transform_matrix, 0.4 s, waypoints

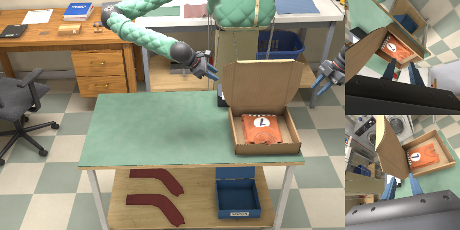R 683 -214 293, -20 72 -67, 96 0 -28, 34. L 743 228 240, 3 -52 -85, 89 40 -21, 34. Base. Camera 2058 -354 1165, -78 -3 -62, -1 100 -4
right matrix: 0.200 0.959 -0.201 0.683 0.697 0.005 0.717 -0.214 0.688 -0.283 -0.668 0.293; gripper: 0.034
left matrix: -0.456 0.890 0.030 0.743 0.753 0.403 -0.520 0.228 -0.475 -0.214 -0.854 0.240; gripper: 0.034
base: 0.000 0.000 0.000

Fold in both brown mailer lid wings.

right matrix: 0.001 1.000 -0.008 0.631 0.699 0.005 0.715 -0.192 0.715 -0.007 -0.699 0.279
left matrix: -0.043 0.999 0.002 0.655 0.710 0.032 -0.704 0.234 -0.703 -0.029 -0.710 0.284
